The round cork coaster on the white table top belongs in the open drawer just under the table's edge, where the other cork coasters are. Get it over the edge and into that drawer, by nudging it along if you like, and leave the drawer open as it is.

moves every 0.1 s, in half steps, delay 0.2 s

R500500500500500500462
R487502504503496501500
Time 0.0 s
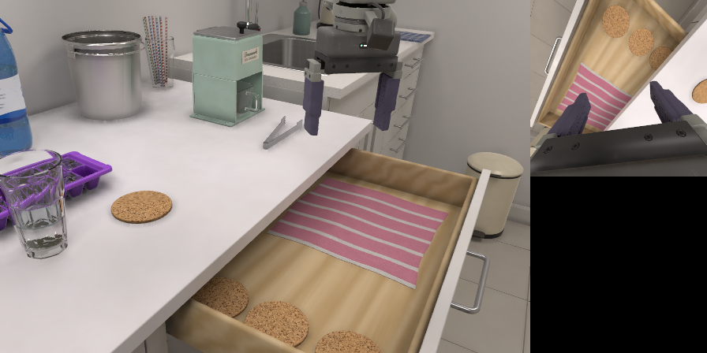C528 R526558397500600500403500474094e541444335

R466506511506488506500
R434514518512478511500
R410522526515470516500
R392528531519466519500
R385532533521464521500
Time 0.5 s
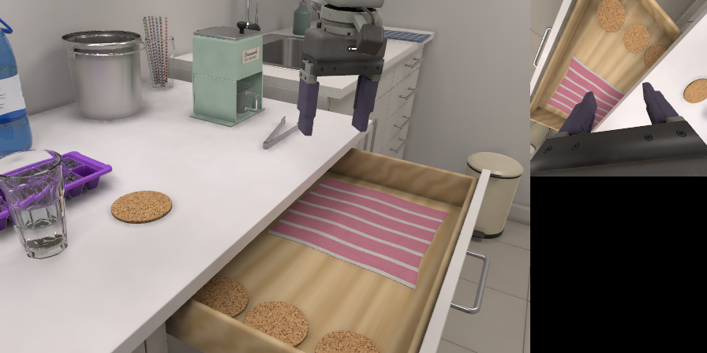C528 R517560399495600505407497464056e540445336

R381532535521462521500
R382536532521460521500
R382538532522460523500
R384540531522462523500
R385542533524462522500
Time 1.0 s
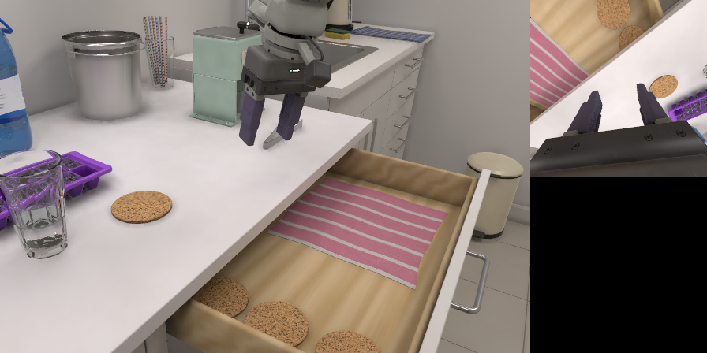C528 R493568406478597515421492439056e537452345

R386544531524462522500
R386546531522462523500
R388546530522462523500
R390548530522462523500
R389552528522462523500
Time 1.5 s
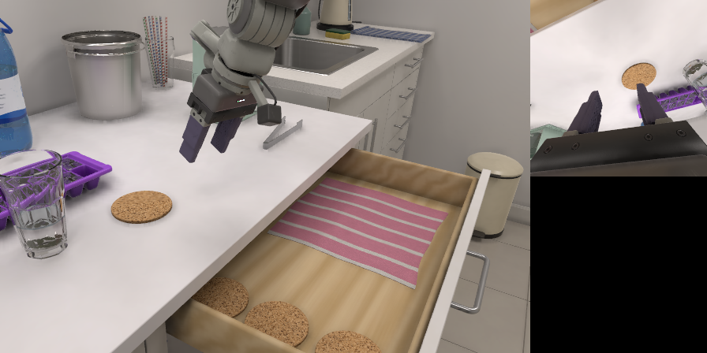C528 R469577412460589520442492419056e535466357

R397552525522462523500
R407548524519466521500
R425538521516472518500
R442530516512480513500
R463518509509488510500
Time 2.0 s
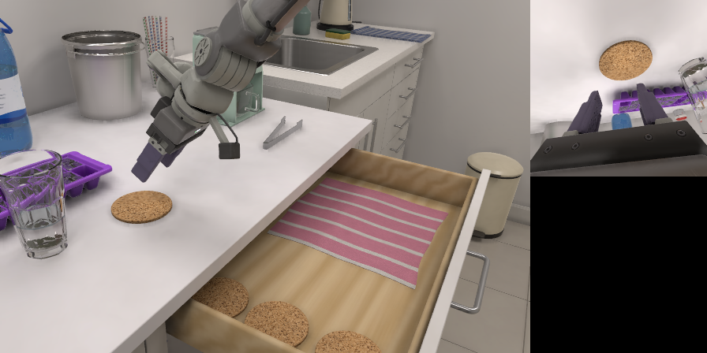C528 R448588417443580518466498406056e535487369

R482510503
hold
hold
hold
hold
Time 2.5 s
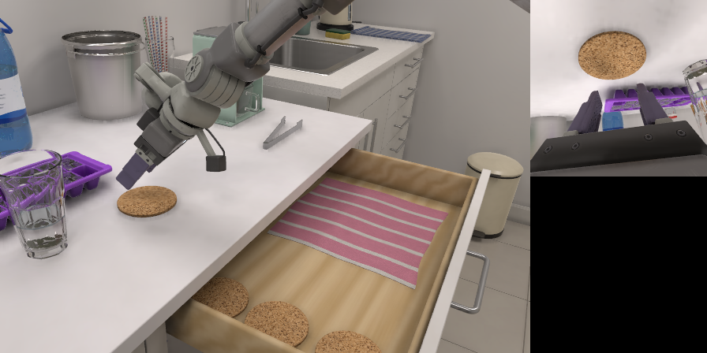C528 R443590419438577518472500404056e535493372

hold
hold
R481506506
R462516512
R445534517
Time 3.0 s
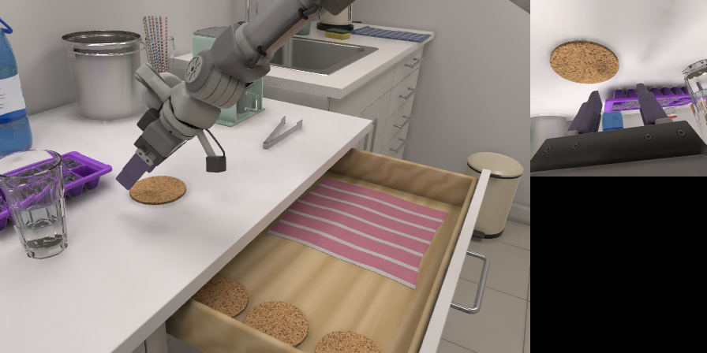C528 R443590419438576518471500404056e535493372

R445546519
R460546514500500500500
R479538506
R498522501
R513510496
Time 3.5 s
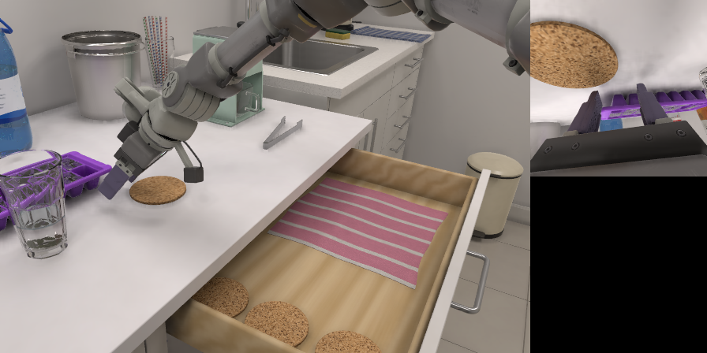C528 R433599422438577518472499404056e526504372

R526504490500494500500
R539500484500484500500
R559502475500472500500
R579500471500464500500
R604500472500458500500
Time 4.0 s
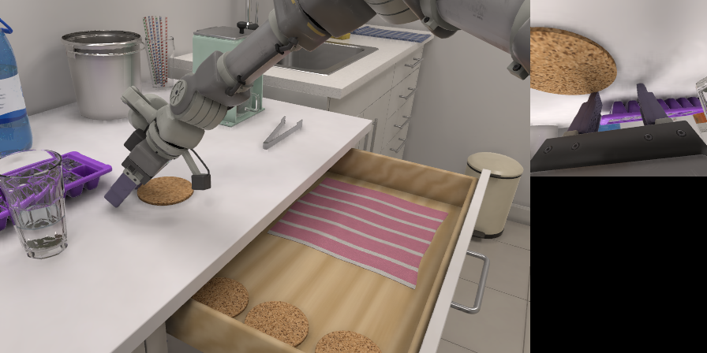C528 R437600420438577515477500403056e529504373

R621498479500458500500
R636498492
R639498503498492501500
R641500509498516501500
R641500509498532501500
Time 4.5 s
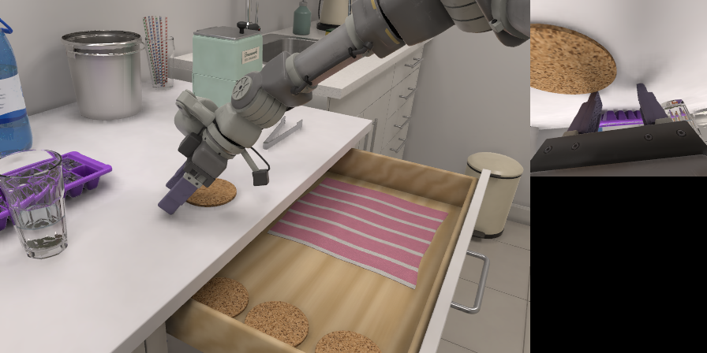C528 R460600416436577500501501400056e553506377

R642502500498542501500
R643504489498544501500
R640500478498536501500
R630498468498526501500
R606494470
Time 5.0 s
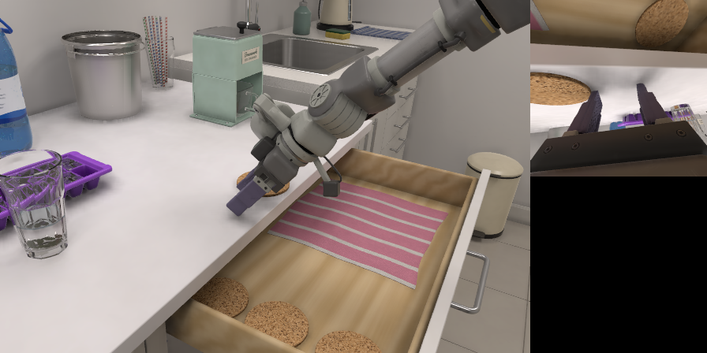C528 R493600416437576517475500403056e580497371

R575490477499506498500
R538490488
R515494493
hold
hold
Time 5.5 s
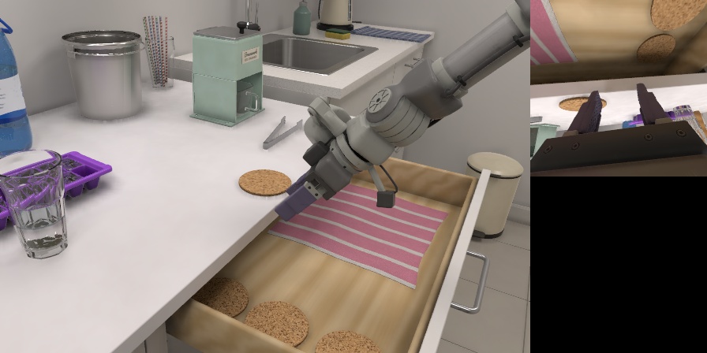C528 R508599412439577520469500405056e592493366

hold
hold
R492484515500506500500
R483468534500514500500
R469452562500524500500
R458446582500532500500
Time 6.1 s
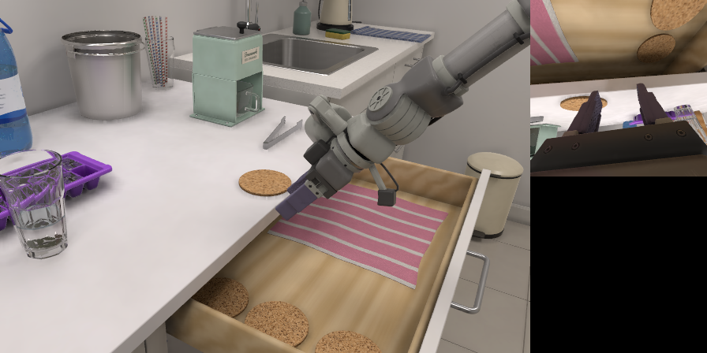C528 R507597414440577522466500406056e590491366

R448454598500538500500
R444468605500538500500
R448490602502536499500
R453508592502532499500
R465518569502526499500
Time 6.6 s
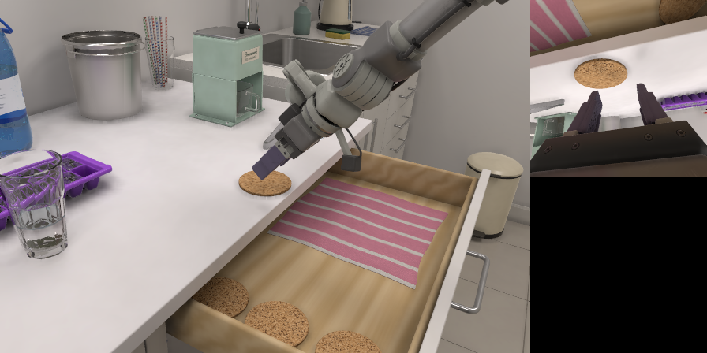C528 R497589433447577535444499417056e571485369

R474520550502520499500
R485514528
hold
hold
R502500499
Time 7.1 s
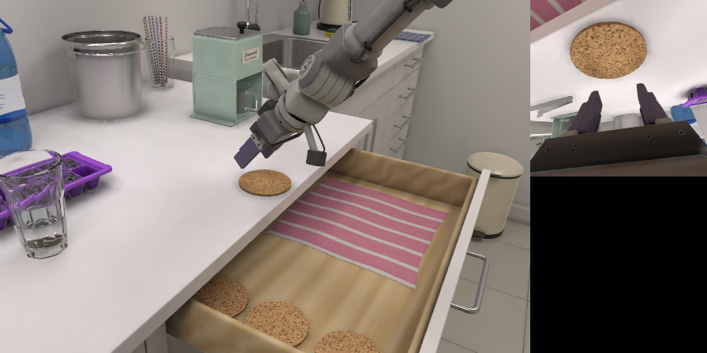C528 R492592443452577542434500425056e559488372

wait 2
R484520515
R468540531
R466550531
R477540520
R498522501
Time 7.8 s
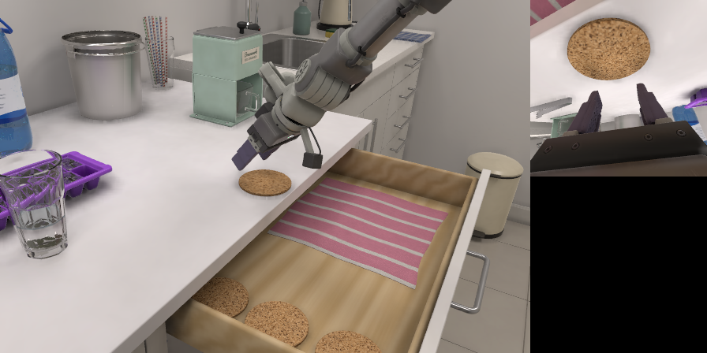C528 R489596446452577542434500425056e555494374

R510508491
R519504481
R528500475
R539500465
R552500452
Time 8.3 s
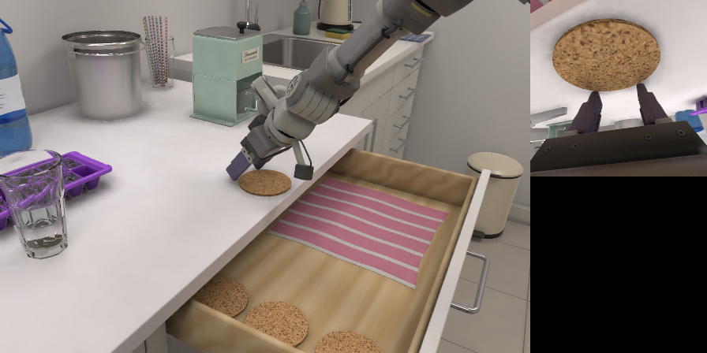C528 R488600447452577542434500425056e556496375

R572498436
R588498420
R600498411
R598498409
R580496425
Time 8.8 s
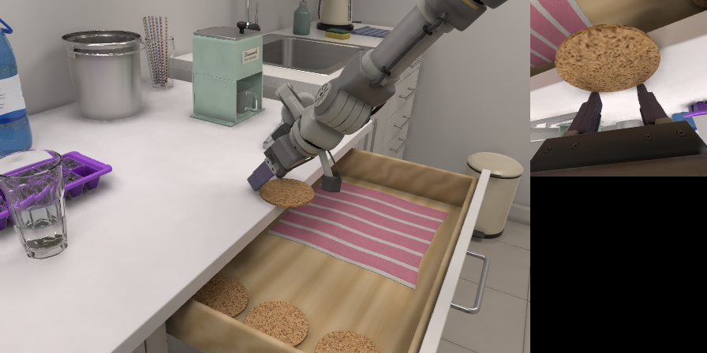C528 R503600434452576543434501425056e573489371

R557490447
R531492472
hold
R503498497
hold
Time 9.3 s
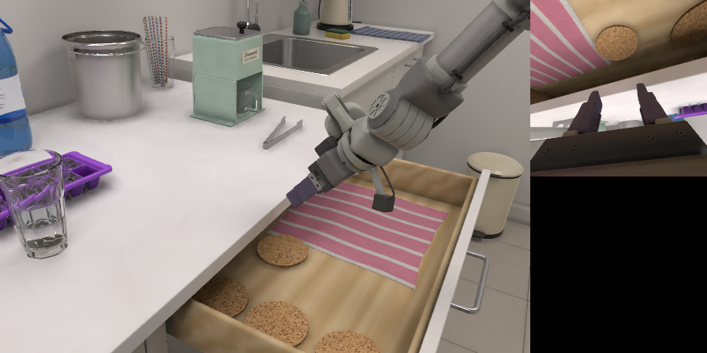C528 R516599422452576543434500425056e584486366

hold
R504472499500500500538
R505442496
R509408495
R510394493
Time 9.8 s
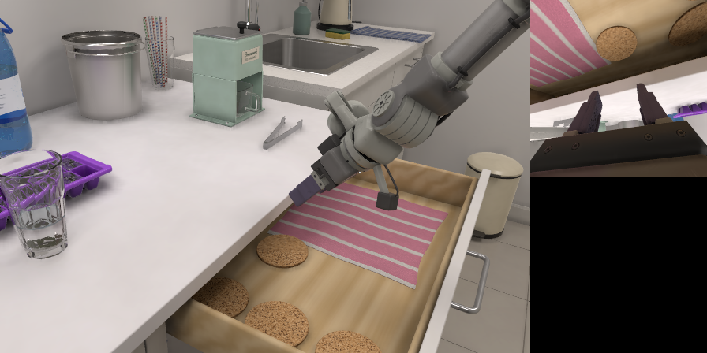C528 R517597422452577543434500425056e585485366

R509400495
R506418494
R503450497
R501476497
hold
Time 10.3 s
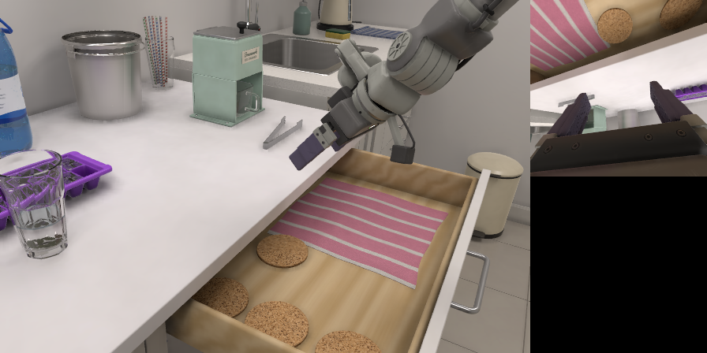C528 R519576420452577543434500425094e586468355

hold
hold
hold
hold
hold
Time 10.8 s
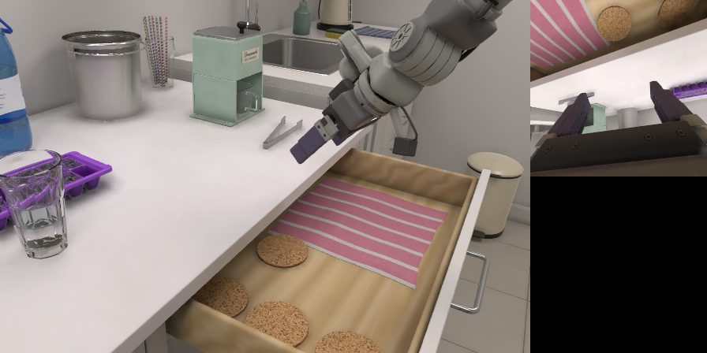C528 R519576420452577543434500425094e586468354

hold
hold
hold
hold
hold
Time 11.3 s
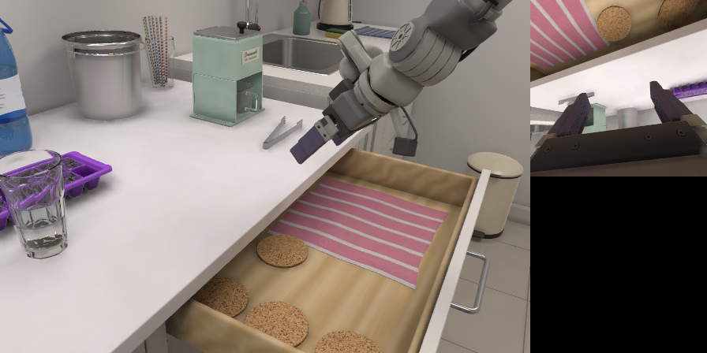C528 R519576420452577543434500425094e586468354

done
